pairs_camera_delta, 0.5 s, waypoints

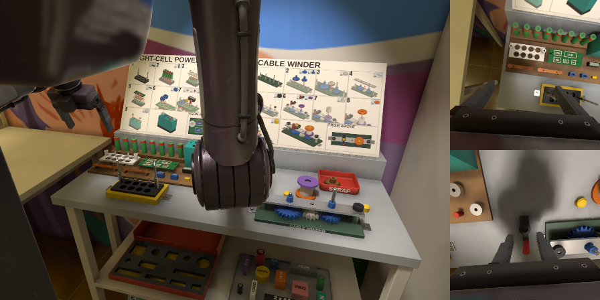R 46 79 740, -1 90 43, 97 11 -20, 42. L -383 -70 775, 6 70 71, 98 8 -17, 110. Base. Camera 457, 1 -90 -43

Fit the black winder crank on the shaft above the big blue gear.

R: position x=-1 y=+47 z=+23 rotation rx=+0.4 ry=+0.2 rz=-0.5 | L: position x=-1 y=+0 z=+0
